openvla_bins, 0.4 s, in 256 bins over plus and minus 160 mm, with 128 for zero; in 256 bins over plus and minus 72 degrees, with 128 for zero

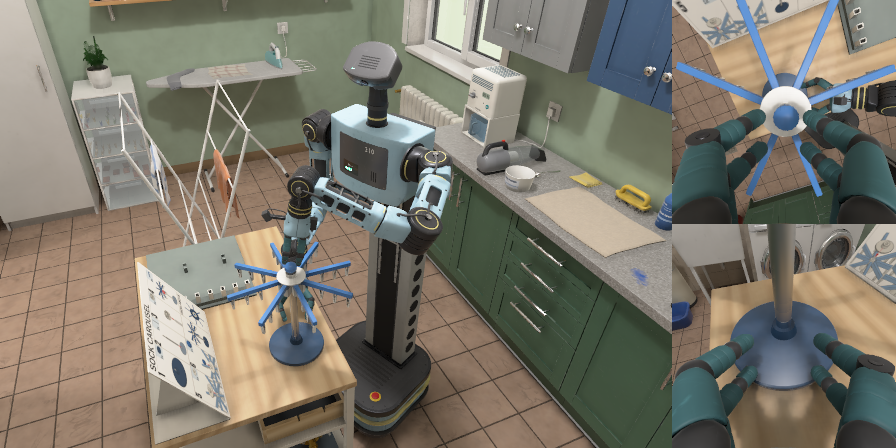R -126 285 1517, 6 90 -42, -100 4 -4, 55, tips 19 -36 131, 19 36 131, -19 36 131, -19 -36 131. L -116 80 1286, -18 81 56, -2 -57 82, 34, tips 18 25 131, 19 -25 131, -19 -25 131, -19 25 131. Base. Camera 1155, -1 -82 -57

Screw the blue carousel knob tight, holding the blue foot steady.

128 128 128 128 128 128 127 128 128 128 128 128 128 128 128 128 128 128 128 127 128 129 128 128 128 79 128 128 128 128 128 128 128 128 128 128 128 128 128 128 128
